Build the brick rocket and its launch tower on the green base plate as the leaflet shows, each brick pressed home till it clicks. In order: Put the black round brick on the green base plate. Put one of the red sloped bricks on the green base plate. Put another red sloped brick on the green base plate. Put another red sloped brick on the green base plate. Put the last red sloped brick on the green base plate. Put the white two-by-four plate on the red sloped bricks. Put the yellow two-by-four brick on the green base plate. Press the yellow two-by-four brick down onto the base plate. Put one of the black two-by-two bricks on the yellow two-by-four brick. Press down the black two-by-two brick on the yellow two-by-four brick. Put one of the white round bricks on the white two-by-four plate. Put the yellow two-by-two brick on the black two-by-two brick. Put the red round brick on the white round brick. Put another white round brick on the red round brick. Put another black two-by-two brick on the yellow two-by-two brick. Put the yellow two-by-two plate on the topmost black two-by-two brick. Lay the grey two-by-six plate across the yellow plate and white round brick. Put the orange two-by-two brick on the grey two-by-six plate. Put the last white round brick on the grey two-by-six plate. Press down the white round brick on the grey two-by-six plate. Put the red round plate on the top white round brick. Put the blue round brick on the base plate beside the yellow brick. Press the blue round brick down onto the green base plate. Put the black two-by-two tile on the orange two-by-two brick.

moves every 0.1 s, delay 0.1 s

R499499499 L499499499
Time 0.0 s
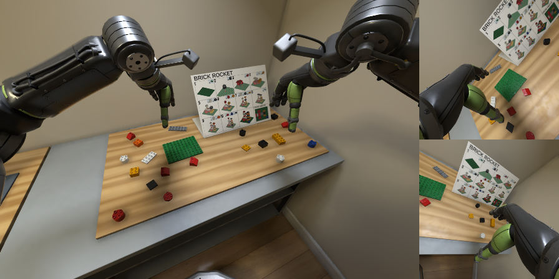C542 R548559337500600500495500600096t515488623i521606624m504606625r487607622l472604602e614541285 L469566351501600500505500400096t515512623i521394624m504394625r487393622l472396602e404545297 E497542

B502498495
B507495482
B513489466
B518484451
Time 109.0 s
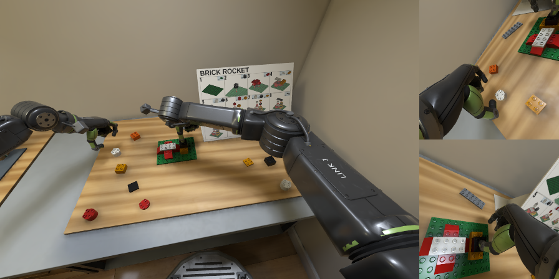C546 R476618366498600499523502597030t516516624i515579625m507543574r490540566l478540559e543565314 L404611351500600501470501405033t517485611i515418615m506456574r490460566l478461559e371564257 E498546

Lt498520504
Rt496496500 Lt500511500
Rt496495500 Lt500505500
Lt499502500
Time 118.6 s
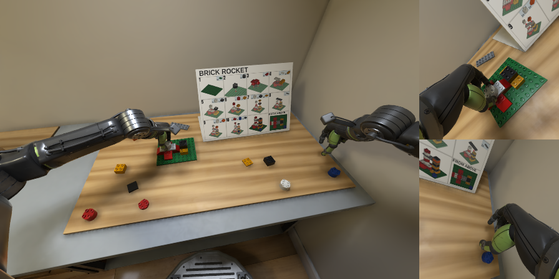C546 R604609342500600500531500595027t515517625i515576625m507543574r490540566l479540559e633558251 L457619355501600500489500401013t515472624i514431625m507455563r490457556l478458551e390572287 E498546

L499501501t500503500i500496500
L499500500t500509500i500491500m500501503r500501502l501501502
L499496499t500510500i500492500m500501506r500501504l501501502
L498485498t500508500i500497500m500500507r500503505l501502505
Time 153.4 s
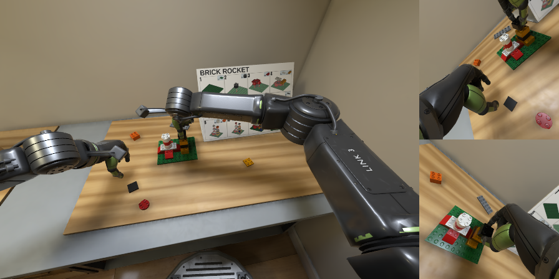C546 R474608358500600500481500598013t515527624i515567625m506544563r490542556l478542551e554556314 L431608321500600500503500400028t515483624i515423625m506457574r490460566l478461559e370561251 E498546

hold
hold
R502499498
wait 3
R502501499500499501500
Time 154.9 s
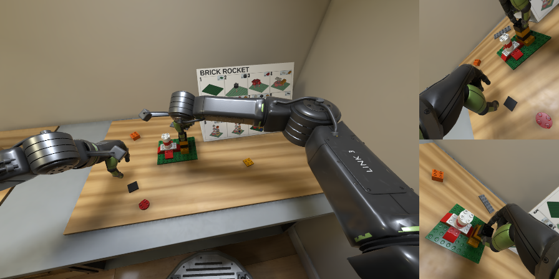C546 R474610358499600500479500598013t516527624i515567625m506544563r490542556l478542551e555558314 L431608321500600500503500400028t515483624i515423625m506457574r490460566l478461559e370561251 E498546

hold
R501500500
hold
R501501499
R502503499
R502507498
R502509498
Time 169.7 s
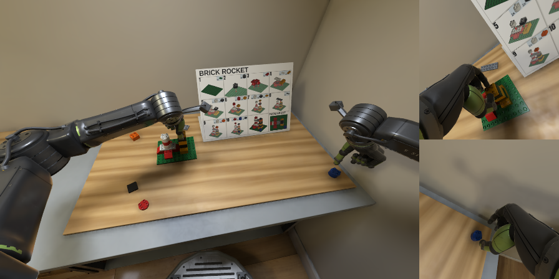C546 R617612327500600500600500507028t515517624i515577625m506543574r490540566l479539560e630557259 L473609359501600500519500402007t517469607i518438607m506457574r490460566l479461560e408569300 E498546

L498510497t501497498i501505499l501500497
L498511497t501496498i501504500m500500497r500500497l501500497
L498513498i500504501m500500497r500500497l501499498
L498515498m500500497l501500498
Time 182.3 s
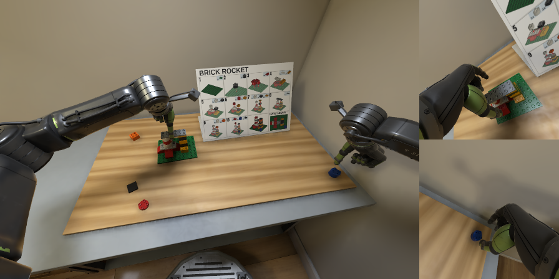C546 R617612327500600500600500507028t515517624i515577625m506543574r490540566l479539560e631557259 L464597358500600499524499403052t515500625i515408625m507457574r490460566l479461559e403564298 E498546

L472474508501490500500t500489500i500512500e494484497
L462488512501489500500t500497500i500502500e488494492
L456503514500488500500t500493500i500505500m500500499r500499499e486502490
L454514515500488500500t500497500i500504500m499500500r500499500e487505490
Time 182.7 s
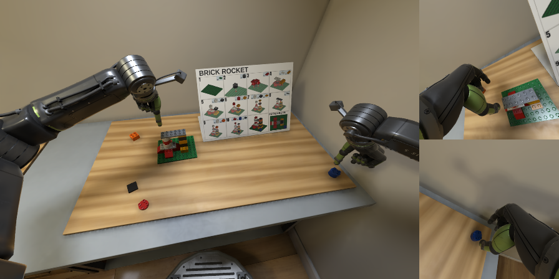C546 R617612327500600500600500507028t515517624i515577625m506543574r490540566l479539560e630557259 L454589362500600500536500407036t515489625i515420625m507457574r490460566l479461559e400558297 E498546

L455519515500489500500
L457518515501489500500t500497500m500500501r500500501
L457520513501488500500i500503500
L459522513501488500500t500492499i500508499m500500498r500500498l500499499
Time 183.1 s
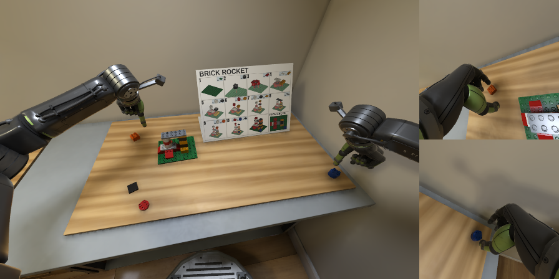C546 R617613327500600500600500507028t515517624i515577625m506543574r490540566l479539560e631557259 L432599369500600500554500416030t515485625i515424625m506457574r490460566l479461559e394562292 E498546

L462526512500489500500t500498500i500502500m500500499r499500500l500499500
L469530510500490500500i500497500m500499500
L477532507501490500500m500500501r500500501l500500501e501509500
L488527503501492500500m500500501e503508502
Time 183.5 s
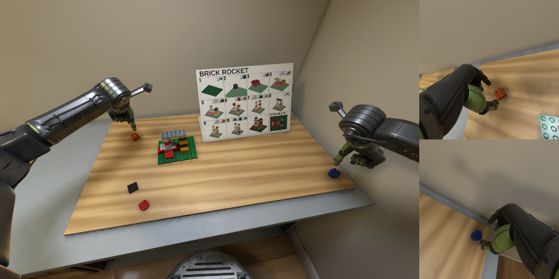C546 R617613327500600500600500507028t515517624i515577625m506543574r490540566l479539560e631558259 L418609374500600500566499425025t515482624i515427625m506457573r490460566l479460559e393567290 E498546

L496518501501495500500
L499509500
hold
hold
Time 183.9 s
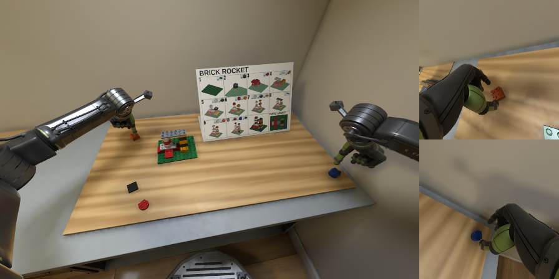C546 R617612327500600500600500507028t515517624i515577625m506543574r490540566l479539560e631557259 L415618375500600501572500431027t515482625i515423625m506457574r490459566l479461560e394570290 E498546

hold
L500508499499499501500
L499516499499498501500t500494500i500504500
L499518499
L500515499i500504500
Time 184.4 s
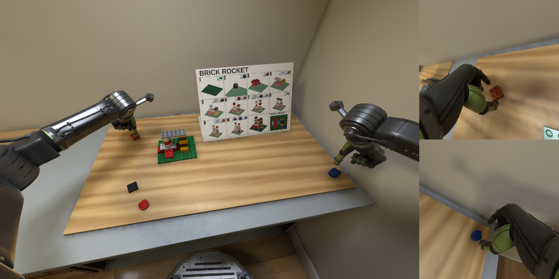C546 R617612327500600500600500507028t515517624i515577625m506543574r490540566l479539560e631557259 L415622375500600500573500432026t515481625i515424625m506457574r490459566l479461560e395571291 E498546

L500509499t500495500i500504500
Lt500496500i500504500
Lt500495500i500504500
L500497499t500495500i500504500
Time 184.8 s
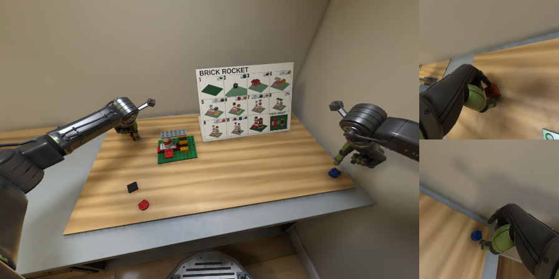C546 R617612327500600500600500507028t515517624i515577625m506543574r490540566l479539560e631557259 L415627375499600500573500432018t515475625i516429625m506457574r490459566l479461560e395573291 E498546

L500489499500501500500t501488497i501512498m500500499r500500499l500500499
L502479499500504500500t502475491i503525492m500500497r500500497l500500497
L511469496500507500500t504465484i505534485l501500497
L521463493500510500500i505534485m500500497r500500497e497484501
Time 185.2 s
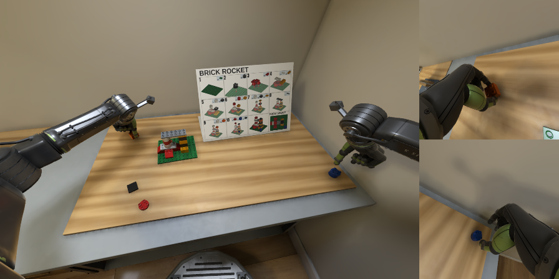C547 R617612327500600500600500507028t515517624i515577625m506543574r490540566l479539560e631557259 L415623375499600500572500431014t515472625i515430626m506457574r490459565l478461559e395572290 E498546

L532466490500511500500t504465485i506536484m500500497r500500497l501499498e500485503
L540472488500512500500m500500497l501500498e504490505
L545477487500512500500m500500497r500500497l500500498e508492508
L546481487500512500500i506535485m500500497r500500497l500500498
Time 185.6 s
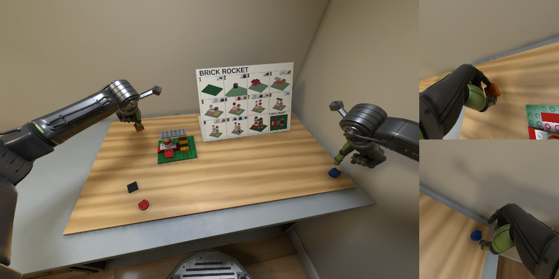C546 R617612327500600500600500507028t515517624i515577625m506543574r490540566l479539560e631557259 L429608371499600500559501419012t515471624i515431625m506456569r490460561l479460555e395566292 E498546

L546483487499512499500
L547482487499512499500m500500497r500499497l500499498
L547482486500512500500
L547484486500512500500e519492513
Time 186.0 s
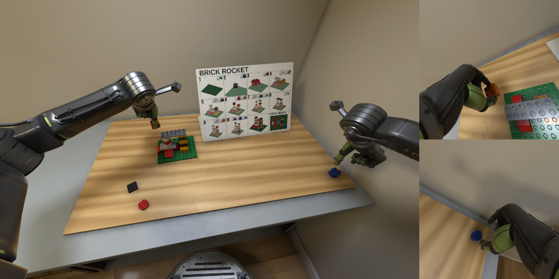C546 R617612327500600500600500507028t515517624i515577625m506543574r490540566l479539560e631557259 L447601367500600500545500411012t515471624i515431625m506456566r490460559l479460553e400563296 E498546

L545490487500511500500m500499498r499499499l500499499e519493512
L541495488500510500500
L527505491500508499500
L513511495500506499500r500499499
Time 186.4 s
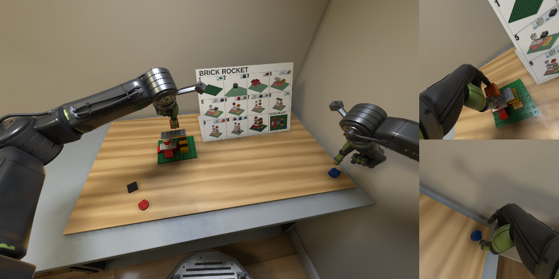C546 R617612327500600500600500507028t515517624i515577625m506543574r490540566l479539560e630557259 L469596361499600500527500404013t515471624i515431625m506456563r490458557l478459552e409561302 E498546

L503509498
hold
hold
hold
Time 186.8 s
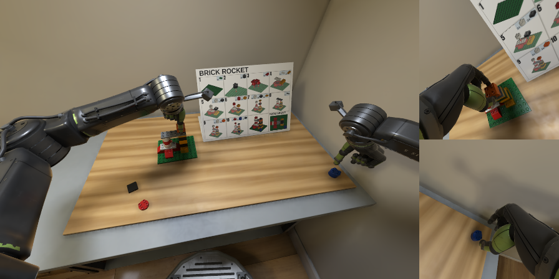C546 R617612327500600500600500507028t515517624i515577625m506543574r490540566l479539560e631557259 L473599360499600500522500402013t515471624i516431625m506455563r490457556l478458551e410563302 E498546

L500502498501501500500
L501505498502501500500
L500505498
L499503499
L498502500
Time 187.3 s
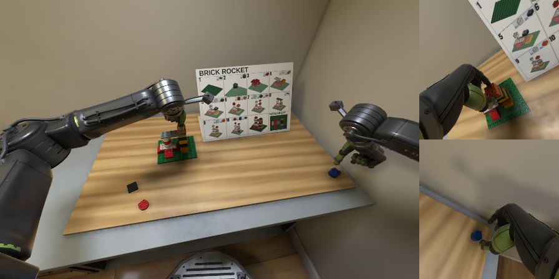C546 R617612327500600500600500507028t515517624i515577625m506543574r490540566l479539560e630557259 L474601359499600502521502402013t515471624i516431625m506455563r490457556l478458551e410564302 E498546

L498501500
L498501499
L498502499
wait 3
L497502500
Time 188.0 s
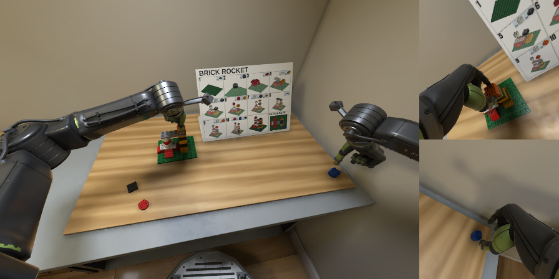C546 R617612327500600500600500507028t515517624i515577625m506543574r490540566l479539560e630557259 L473602360499600502521502402013t515471624i516431625m506455563r490457556l478458551e409565302 E498546

hold
L498501499
L498501499
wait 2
L498504498
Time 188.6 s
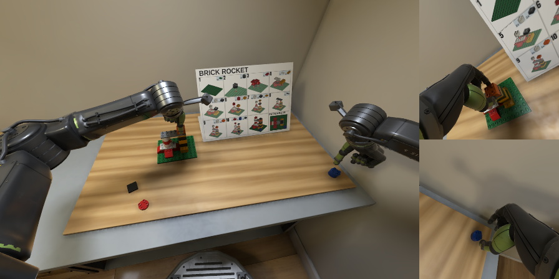C546 R617612327500600500600500507028t515517624i515577625m506543574r490540566l479539560e630557259 L473602360499600502521502402013t515471624i516431625m506455563r490457556l478458551e409565302 E498546

L499508497
L499511497
L499513497
L498514496
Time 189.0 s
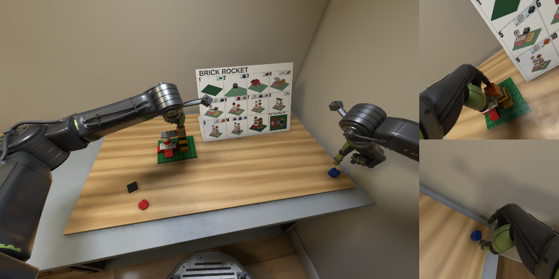C546 R617612327500600500600500507028t515517624i515577625m506543574r490540566l479539560e630557259 L473603360500600503521503402013t515471624i516431625m506455563r490457556l478458551e409566302 E498546

L498517496
hold
hold
hold
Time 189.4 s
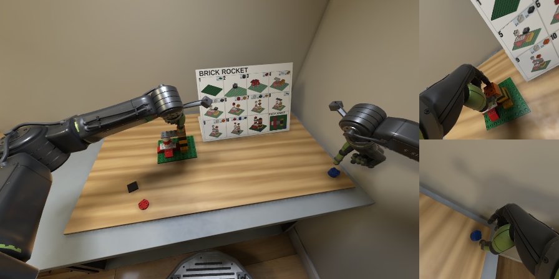C546 R617612327500600500600500507028t515517624i515577625m506543574r490540566l479539560e630557260 L473603360500600504521504402012t515470624i515430625m506455563r490457556l478458551e408566302 E498546

L498509499t502482495i503519495
L499502500t500499500i500501500
L499500500t500502500i500498500
L499500500t500503500i500496500
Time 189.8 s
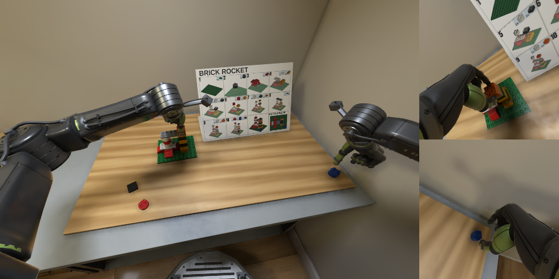C546 R617612327500600500600500507028t515517624i515577625m506543574r490540566l479539560e630557259 L473603360499600502521502402014t515472624i516429625m506455563r490457556l478458551e409566302 E498546

L499499499t500510500i500492500m500501503r500501502l500501501
L500496499t500512500i500492500m500500506r500503503l500502504
L500487499t499509500i499498500m500500507r500502506l500501503e502491502
L498479497500501500500t500503500m500500506r500501504l501501505e499486501
